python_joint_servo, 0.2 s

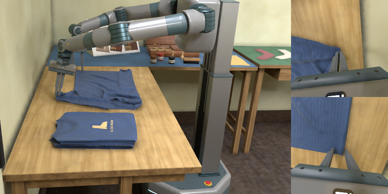R joints 75 40 -90 68 84 -78 -60, 705 -357 24, -4 0 -100, 100 -1 -4, 44. L joints 84 15 -107 59 85 -62 -46, 799 122 39, 20 0 -98, 98 -5 20, 4. Torso joints 745. Base. Camera 638 1857 710, -17 -91 -37, -99 16 5
right.servo_j([1.310, 0.691, -1.580, 1.183, 1.469, -1.364, -1.055])
right.gripper.move(0.044)
left.servo_j([1.459, 0.264, -1.864, 1.022, 1.489, -1.089, -0.795])
left.gripper.move(0.004)
torso.move(0.745)
base.move(0.000, 0.000, 0.000)

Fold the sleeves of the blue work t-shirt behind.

right.servo_j([1.295, 0.683, -1.580, 1.169, 1.459, -1.347, -1.059])
left.servo_j([1.459, 0.264, -1.864, 1.023, 1.488, -1.089, -0.794])
left.gripper.move(0.005)
